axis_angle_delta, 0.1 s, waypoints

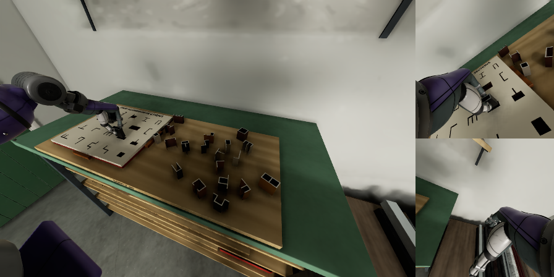R 369 -340 365, 0 0 -100, 97 -26 0, 96, tips 15 -12 123, 21 106 124, 4 106 125, -13 107 122. L 407 540 79, 3 0 -100, -99 -13 -3, 1, tips 16 -35 125, 16 -58 126, 7 -44 67, -11 -42 59. Base. Head 27 40. Camera 184 39 392, 68 35 -64, 45 -89 0

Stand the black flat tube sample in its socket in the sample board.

right position: 0.0 0.0 0.0
left position: 0.0 0.0 -1.0; rotation: -0.81 -0.58 -0.10 0.2; gripper: 0.0; thumb: 0.1 -0.8 -0.2; index: 0.1 0.8 -0.2; middle: 0.0 0.0 0.0; ring: 0.0 0.0 0.0
head: -0.5 -0.9
